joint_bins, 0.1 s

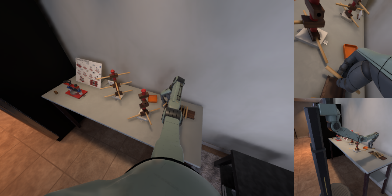R joints -4 55 42 21 -92 -69, 764 110 85, -10 -25 -96, 23 94 -27, 7, tips 20 39 149, 31 65 150, 9 65 150, -13 49 71. Torso joints 596. Base. Head 23 46. Camera 104 32 798, 64 27 -72, 39 -92 0

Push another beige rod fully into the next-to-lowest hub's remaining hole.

122 134 121 118 129 153 0 128 128 128 128 128 128 128 128 128 128 129 127 128 128 128 128 128 128
